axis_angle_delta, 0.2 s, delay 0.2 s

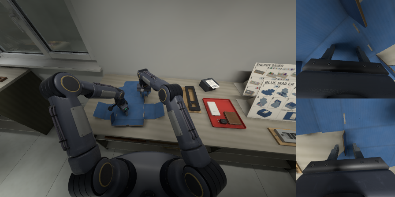R 625 34 862, -3 0 -100, 1 100 0, 44. L 488 199 815, 0 0 -100, 71 70 0, 70. Base. Head 0 50. Camera 49 0 1513, 64 0 -77, 0 -100 0

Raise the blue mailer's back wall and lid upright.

right position: 0.4 0.1 0.0; rotation: -0.03 0.06 1.00 1.0; gripper: 0.0
left position: -0.2 0.1 -1.0; rotation: 0.43 0.68 -0.60 0.3; gripper: 7.0
base: 0.0 0.0 0.0
head: 0.1 0.0
